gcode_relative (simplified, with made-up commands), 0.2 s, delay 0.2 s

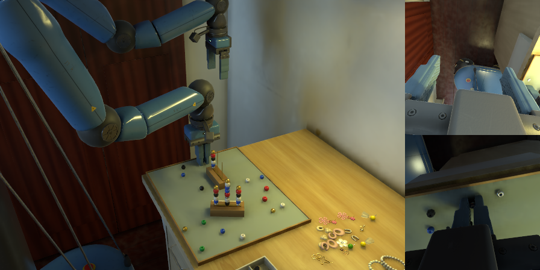R 488 -41 22, 0 0 -100, 100 5 0, 9. L 645 204 197, 0 0 -100, 0 -100 0, 94. Base. Camera 141 -957 695, 30 80 -51, 93 -37 -3

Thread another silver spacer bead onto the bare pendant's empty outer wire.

T1 G91 G1 X0.8 Y-7.0 Z32.1 A0.0 B0.0 C0.0 S7.4
